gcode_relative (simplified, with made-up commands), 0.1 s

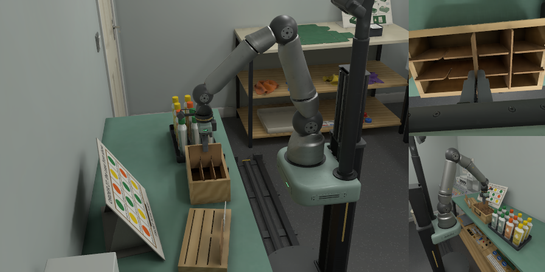R 442 10 161, 0 0 -100, -1 -100 0, 2. Base. Camera 582 1543 1032, -8 -88 -47, -99 11 -4

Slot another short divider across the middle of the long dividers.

G91 G1 X0.1 Y0.1 Z-7.6 A0.0 B0.0 C0.0 S0.2
